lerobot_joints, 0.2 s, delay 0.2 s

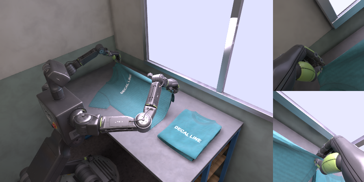R joints 83 45 -62 77 55 -69 31, 669 -306 179, 19 -1 -98, 98 -4 19, 0, tips 15 45 122, 16 60 125, 4 57 125, -12 52 122, -28 53 109. L joints 83 43 -59 70 59 -67 21, 684 311 181, 19 -2 -98, -98 4 -19, 0, tips 17 -50 120, 26 -55 125, 5 -54 125, -12 -50 122, -27 -51 109. Torso joints 291. Base. Camera -240 -1030 1061, 51 62 -60, 73 -68 -7
{"right_j1.pos": 83.0, "right_j2.pos": 45.1, "right_j3.pos": -61.9, "right_j4.pos": 77.3, "right_j5.pos": 54.9, "right_j6.pos": -69.4, "right_j7.pos": 31.4, "right_grip.pos": 0, "right_thumb_x.pos": 14.7, "right_thumb_y.pos": 44.9, "right_thumb_z.pos": 121.5, "right_index_x.pos": 16.0, "right_index_y.pos": 60.0, "right_index_z.pos": 125.4, "right_middle_x.pos": 3.7, "right_middle_y.pos": 56.9, "right_middle_z.pos": 125.2, "right_ring_x.pos": -12.2, "right_ring_y.pos": 51.6, "right_ring_z.pos": 121.9, "right_little_x.pos": -27.6, "right_little_y.pos": 53.4, "right_little_z.pos": 109.2, "left_j1.pos": 82.9, "left_j2.pos": 42.8, "left_j3.pos": -59.2, "left_j4.pos": 70.0, "left_j5.pos": 59.3, "left_j6.pos": -66.8, "left_j7.pos": 20.8, "left_grip.pos": 0, "left_thumb_x.pos": 17.1, "left_thumb_y.pos": -50.1, "left_thumb_z.pos": 120.3, "left_index_x.pos": 25.9, "left_index_y.pos": -55.3, "left_index_z.pos": 125.2, "left_middle_x.pos": 4.8, "left_middle_y.pos": -54.3, "left_middle_z.pos": 125.1, "left_ring_x.pos": -12.1, "left_ring_y.pos": -49.8, "left_ring_z.pos": 121.8, "left_little_x.pos": -27.4, "left_little_y.pos": -51.1, "left_little_z.pos": 109.1, "t1.pos": 290.5, "forward.pos": 0.0, "left.pos": 0.0, "turn_left.pos": 0.0}

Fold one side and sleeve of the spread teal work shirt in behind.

{"right_j1.pos": 83.4, "right_j2.pos": 45.2, "right_j3.pos": -61.6, "right_j4.pos": 77.6, "right_j5.pos": 54.8, "right_j6.pos": -69.5, "right_j7.pos": 31.4, "right_grip.pos": 0, "right_thumb_x.pos": 19.7, "right_thumb_y.pos": 74.8, "right_thumb_z.pos": 103.6, "right_index_x.pos": 19.9, "right_index_y.pos": 37.0, "right_index_z.pos": 115.3, "right_middle_x.pos": 5.0, "right_middle_y.pos": 46.3, "right_middle_z.pos": 120.5, "right_ring_x.pos": -12.2, "right_ring_y.pos": 52.3, "right_ring_z.pos": 121.9, "right_little_x.pos": -27.5, "right_little_y.pos": 53.4, "right_little_z.pos": 109.2, "left_j1.pos": 83.2, "left_j2.pos": 43.2, "left_j3.pos": -59.0, "left_j4.pos": 70.6, "left_j5.pos": 59.3, "left_j6.pos": -66.8, "left_j7.pos": 21.0, "left_grip.pos": 0, "left_thumb_x.pos": 20.0, "left_thumb_y.pos": -76.1, "left_thumb_z.pos": 104.0, "left_index_x.pos": 19.2, "left_index_y.pos": -35.7, "left_index_z.pos": 115.9, "left_middle_x.pos": 5.0, "left_middle_y.pos": -43.6, "left_middle_z.pos": 119.7, "left_ring_x.pos": -12.1, "left_ring_y.pos": -49.7, "left_ring_z.pos": 121.8, "left_little_x.pos": -27.3, "left_little_y.pos": -51.0, "left_little_z.pos": 109.1, "t1.pos": 290.0, "forward.pos": 0.0, "left.pos": 0.0, "turn_left.pos": 0.0}
